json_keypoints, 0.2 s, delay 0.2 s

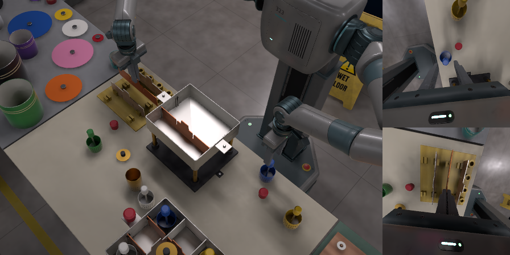R 504 -421 941, -7 0 -100, -100 0 7, 2. L 403 198 954, 1 0 -100, 100 0 1, 50. Base. Camera 1089 481 2111, -40 -40 -82, -71 70 1
{"right": {"points": [512.4, -420.8, 1060.9, 514.9, -420.6, 940.4, 493.3, -420.5, 941.9]}, "left": {"points": [402.8, 198.0, 1074.3, 438.3, 198.1, 954.4, 368.5, 198.4, 954.1]}, "base": [0.0, 0.0, 0.000]}

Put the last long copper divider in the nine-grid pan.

{"right": {"points": [509.2, -393.4, 1183.1, 511.5, -393.7, 1062.8, 491.6, -393.7, 1064.0]}, "left": {"points": [402.8, 198.3, 1074.2, 438.3, 198.1, 954.3, 368.5, 198.5, 954.0]}}
